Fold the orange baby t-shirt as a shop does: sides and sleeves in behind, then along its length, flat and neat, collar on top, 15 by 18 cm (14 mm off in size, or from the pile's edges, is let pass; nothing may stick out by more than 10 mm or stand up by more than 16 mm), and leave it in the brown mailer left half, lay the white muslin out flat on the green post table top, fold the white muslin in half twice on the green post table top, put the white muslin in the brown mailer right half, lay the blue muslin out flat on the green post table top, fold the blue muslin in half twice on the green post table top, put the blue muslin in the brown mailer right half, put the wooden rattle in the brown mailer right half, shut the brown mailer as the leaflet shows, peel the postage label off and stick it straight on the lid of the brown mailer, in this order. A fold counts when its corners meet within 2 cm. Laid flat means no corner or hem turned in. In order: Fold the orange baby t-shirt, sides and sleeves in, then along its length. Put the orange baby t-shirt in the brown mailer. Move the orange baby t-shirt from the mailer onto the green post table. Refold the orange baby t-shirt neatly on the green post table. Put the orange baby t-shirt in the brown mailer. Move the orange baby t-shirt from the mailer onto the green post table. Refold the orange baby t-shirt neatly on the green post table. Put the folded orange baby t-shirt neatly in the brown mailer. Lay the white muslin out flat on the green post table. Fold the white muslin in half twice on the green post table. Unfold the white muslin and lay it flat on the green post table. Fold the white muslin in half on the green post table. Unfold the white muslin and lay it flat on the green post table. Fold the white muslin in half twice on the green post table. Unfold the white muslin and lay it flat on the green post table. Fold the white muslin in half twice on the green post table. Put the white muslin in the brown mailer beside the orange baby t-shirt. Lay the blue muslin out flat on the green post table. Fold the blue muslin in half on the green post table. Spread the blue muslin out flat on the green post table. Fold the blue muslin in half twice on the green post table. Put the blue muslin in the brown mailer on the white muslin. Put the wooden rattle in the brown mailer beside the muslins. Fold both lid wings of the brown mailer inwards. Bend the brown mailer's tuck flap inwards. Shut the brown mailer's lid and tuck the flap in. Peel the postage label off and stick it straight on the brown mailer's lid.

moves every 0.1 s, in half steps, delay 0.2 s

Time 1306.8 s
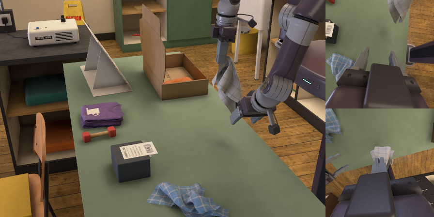C528 R552627574491600498487501599002e606534610 L564657525477577560596510525060e607554508

R503498504498534500500 L501504508
R503498504496534499500 L501504506502500500500
R501498504496534499500 L501504506
R501498504498534500500 L499504506502500498500
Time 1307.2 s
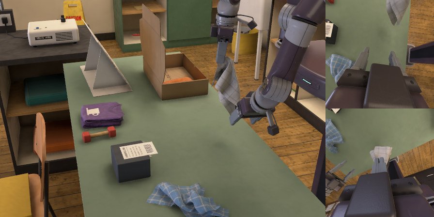C528 R552627574491600498512503599002e606534610 L564658526477576560596510525060e607555508

R501498504498532500500 L499504506
R501498504496532499500 L501504506
R503498504496534499500 L501504506502500500500
R503498504498534500500 L501504506
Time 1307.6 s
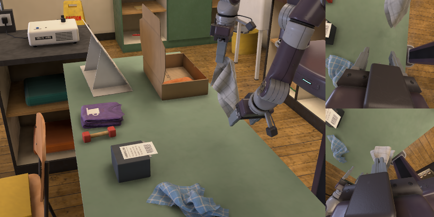C528 R551627574491600498537505593002e606534610 L564660527478576561596508525060e605556508

R501500504498534500500 L501504506
R500500502496534499500 L501504506
R502498502496534499500 L499504506502500500500
R503498504498534500500 L500504508
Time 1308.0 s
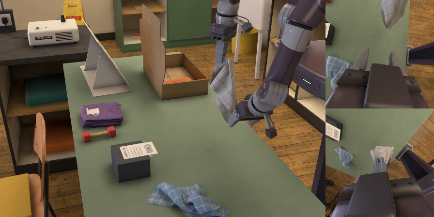C528 R551627575491600498561507579002e606534610 L564661528478575562597508525060e605557508

R503498504498532500500 L501504508
R500498502496532499500 L501502506502500500500
R500498502496534499500 L499502506
R502498502498534500500 L499504506
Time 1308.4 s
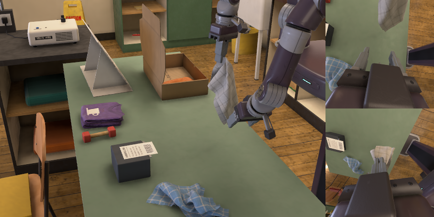C528 R551627575491600498579508561002e606534610 L563662529478575563597507525060e604558508

R502498502498534500500 L501504506
R502498502498534498500 L501504506502500500500
R502498502496534499500 L501504508
R502500502496534501500 L499502506
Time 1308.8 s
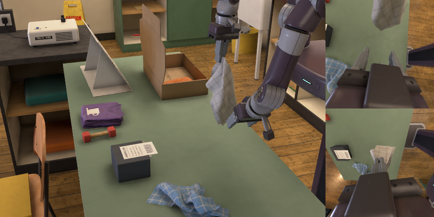C528 R551627575491600498592509537002e606534610 L563663530478574564597507525060e603560508

R503500504498532500500 L499502506502500500500
R502498502498532500500 L501504508
R500498502496534499500 L501504508
R500498502496534499500 L501504506502500500500
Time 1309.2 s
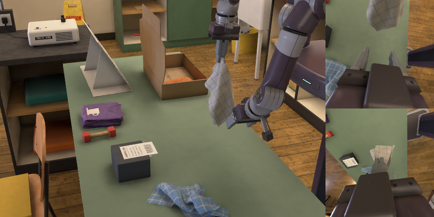C528 R551627575491600498599509512002e606534610 L563665531479573565597506525060e602561508

R502498502498534500500 L499504506
R502498502498534500500 L499502506
R502498502498532500500 L501502508
R502498502498530498500 L501504508502500500500
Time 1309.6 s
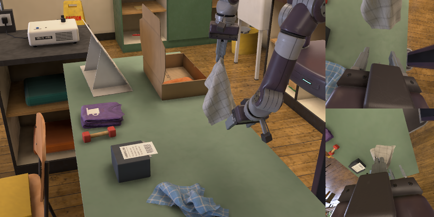C528 R551627575491600498599509485002e606534610 L562666533479573566597505525060e601562508

R502498502496528499500 L501502506
R502498502498522500500 L501502504
R502498502498516500500 L501500504
hold
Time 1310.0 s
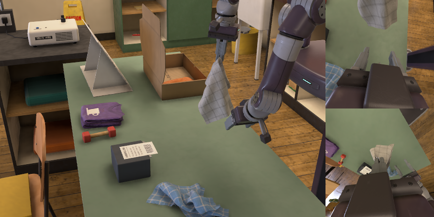C528 R551627575491600498593507463002e606534610 L562667534479572566597504525060e600563508

R502498502500502500500
hold
hold
hold
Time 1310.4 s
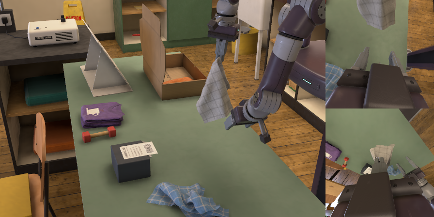C528 R551627575491600498591507458002e606534610 L562667534479572566597505525060e600563509

hold
hold
hold
hold
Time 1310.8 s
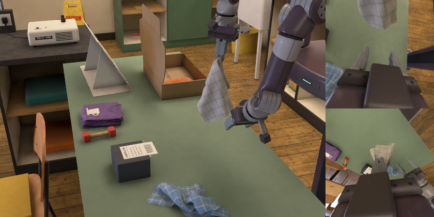C528 R551627575491600498591507458002e606534610 L562667534479572566597505525060e600563509

hold
hold
hold
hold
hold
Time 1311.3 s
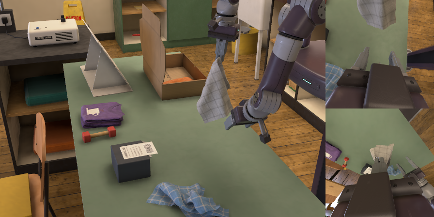C528 R551627575491600498591507458002e606534610 L562667534479572566597505525060e600563509

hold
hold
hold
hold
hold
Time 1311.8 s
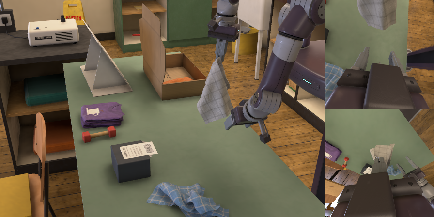C528 R551627575491600498591507458002e606534610 L562667534479572566597505525060e600563509

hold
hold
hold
R500500502500494500500
R496498501500488502500
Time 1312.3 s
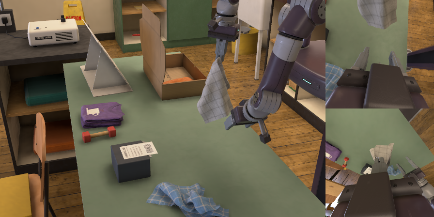C528 R551627575491600498591507458002e606534610 L562667534479572566597505525060e600563509

R494498499502484502500
R494498499502480502500
R492496500502476502500
R492496500502474502500 L502498502500500500497
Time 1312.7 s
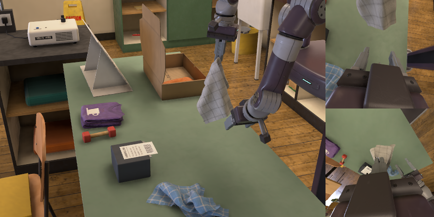C528 R550627575491600498595508470002e605535610 L562667534479572566597505525060e600563509

R492496500502472502500
R490496500502472502500
R490496500502472502500 L502496502502500500500
R490496500502472502500
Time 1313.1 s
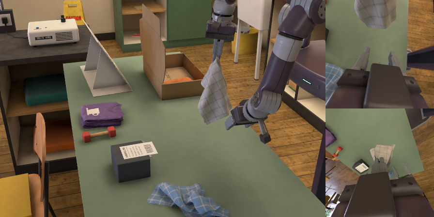C528 R547626575490599498599510491002e603535609 L562667534479572566597504525057e600563509

R490496500502472502500
R492498500502474502500
R492498500502474502500 L500498502500500500497
R490496500502472502500
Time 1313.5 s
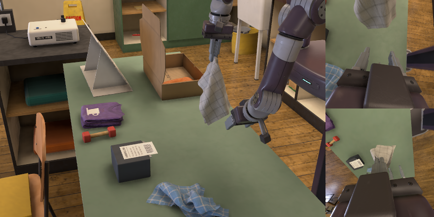C528 R545626574489599498599511512002e602536609 L562667534480571567597504525057e600563508

R490496500502472502500 L502496502
R492498500502472502500
R492496500502472502500 L502498502500500502500
R491496498502474502500 L502498502
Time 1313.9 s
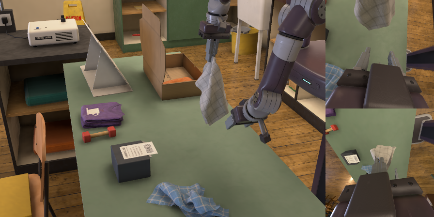C528 R542626574489599498593511534002e600536608 L562666534480571567597504525054e600563508

R491496498502474502500
R490496500502472502500 L500498502500500500497
R490496500502472502500 L500498502500500500497
R492498500502472502500 L502496502
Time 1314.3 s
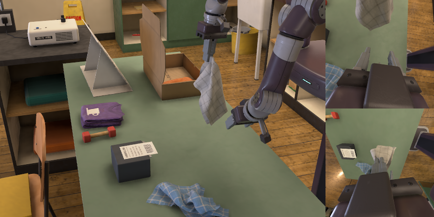C528 R540625573488599498584511553002e599537607 L562666534479571567597505525051e600563508

R492498500502472502500
R490496500502474502500
R492496500502476502500
R492498500502478502500
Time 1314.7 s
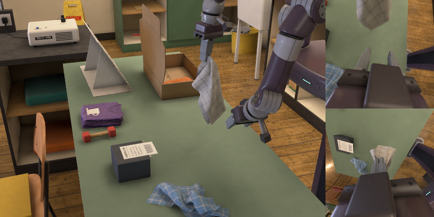C528 R537625573488599497571510570002e597538607 L562666534479571567597505525051e600563508

R494498501500482502500
R498496500500486500500
hold
R500498502500498500500
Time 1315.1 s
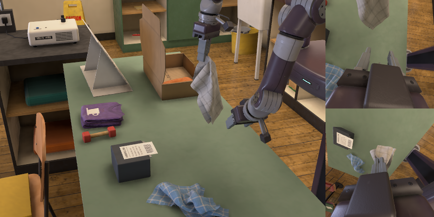C528 R536624572488599497560510579002e596538607 L562666534479571567597505525051e600563508

hold
hold
hold
hold
